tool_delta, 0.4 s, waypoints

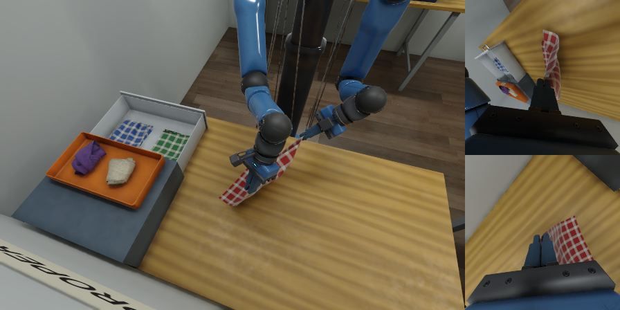R 31 640 290, -25 93 -28, -57 9 81, 6. L 226 642 483, -65 76 3, 46 43 -78, 2. Base. Camera 885, -3 84 54, 100 4 0

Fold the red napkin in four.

R482469529498495496499 L514543506492506500501 B500500500
